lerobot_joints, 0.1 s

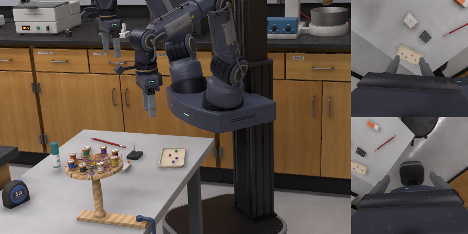R joints -39 33 -2 69 -15 90 40, 446 12 1093, 0 0 -100, 0 -100 0, 110. L joints 18 23 1 78 -20 75 -21, 477 414 982, -1 -1 -100, -15 -99 1, 54. Torso joints 462. Camera 1132 2030 1552, -39 -86 -33, -90 44 -6
{"right_j1.pos": -39.3, "right_j2.pos": 33.4, "right_j3.pos": -1.5, "right_j4.pos": 69.4, "right_j5.pos": -14.9, "right_j6.pos": 89.9, "right_j7.pos": 39.5, "right_grip.pos": 100, "left_j1.pos": 18.4, "left_j2.pos": 22.8, "left_j3.pos": 0.9, "left_j4.pos": 77.7, "left_j5.pos": -20.0, "left_j6.pos": 74.6, "left_j7.pos": -21.5, "left_grip.pos": 49, "t1.pos": 461.5}

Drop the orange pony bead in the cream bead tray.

{"right_j1.pos": -39.4, "right_j2.pos": 33.3, "right_j3.pos": -1.5, "right_j4.pos": 69.6, "right_j5.pos": -14.9, "right_j6.pos": 89.9, "right_j7.pos": 39.7, "right_grip.pos": 100, "left_j1.pos": 17.4, "left_j2.pos": 30.8, "left_j3.pos": 1.7, "left_j4.pos": 72.2, "left_j5.pos": -21.0, "left_j6.pos": 72.4, "left_j7.pos": -23.4, "left_grip.pos": 22, "t1.pos": 461.5}
